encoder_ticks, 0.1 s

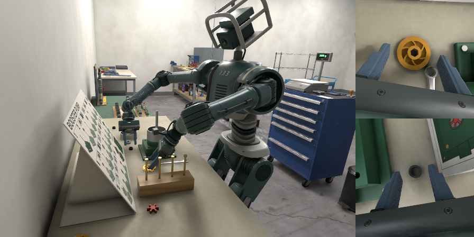R joints 81 51 -111 81 -50 49 97, 492 -215 35, 0 59 -81, 100 0 0, 42. L joints 80 20 -118 116 28 -72 104, 419 22 35, 58 -13 -81, -22 -97 0, 74. Torso joints 433. Base. Camera 596 924 523, -29 -91 -29, -96 29 4
2968,2626,785,2967,1482,2606,3149,42,2957,2280,710,3365,2364,1234,3227,74,433,0,0,2048

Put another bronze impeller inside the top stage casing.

2954,2610,784,2959,1480,2589,3150,42,2944,2274,708,3332,2358,1254,3219,74,433,0,0,2048
